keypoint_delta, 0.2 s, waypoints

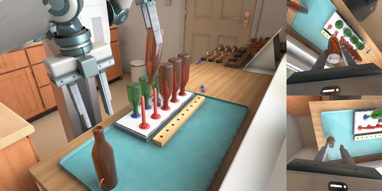R -124 261 399, 7 99 8, 77 -11 62, 50. L 34 145 687, 21 98 -5, -23 10 97, 58. Base. Camera 498, -2 47 88, 100 5 0

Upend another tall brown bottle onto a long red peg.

R504506500484495483486508482 L489512487522488515517501533 B500500500
